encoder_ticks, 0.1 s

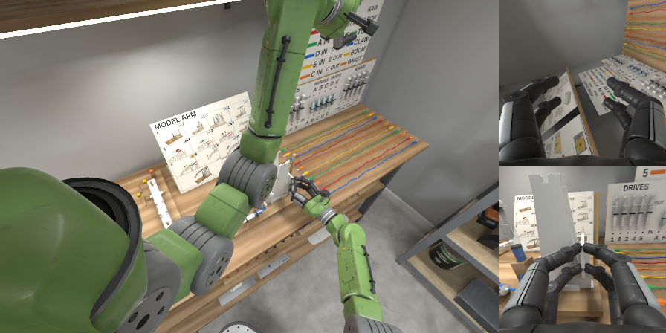R joints -14 12 20 42 119 -59 -3, 622 133 108, 46 89 -1, 89 -46 -3, 0, tips 19 -8 145, 18 7 146, -18 8 146, -18 -7 146. L joints -4 37 52 76 45 -108 17, 704 104 636, 93 -26 -25, -16 30 -94, 70, tips 19 43 145, 18 -43 145, -18 -43 145, -18 43 146. Torso joints 782. Base. Head 29 49. Camera 103 38 776, 58 32 -75, 48 -88 0
1887,2185,2273,2530,3399,1379,2011,0,19,-8,145,18,7,146,-18,8,146,-18,-7,146,1999,2467,2638,2907,2562,824,2241,70,19,43,145,18,-43,145,-18,-43,145,-18,43,146,782,0,0,2048,2375,2601

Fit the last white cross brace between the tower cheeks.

1886,2193,2265,2522,3398,1381,1999,0,19,25,123,18,-35,111,-18,-37,110,-18,37,109,1999,2467,2638,2907,2562,824,2241,69,18,43,145,18,-44,145,-18,-43,145,-18,43,146,782,0,0,2048,2376,2601
